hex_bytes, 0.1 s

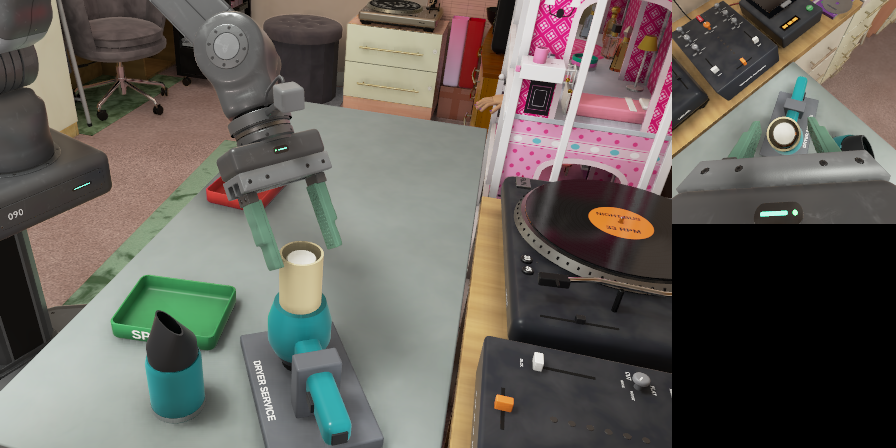R -16 368 545, 37 79 -49, -80 0 -60, 66. Camera 1356, 3 52 85, 100 -5 0

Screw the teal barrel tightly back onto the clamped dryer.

82F88478C7D97618665E9
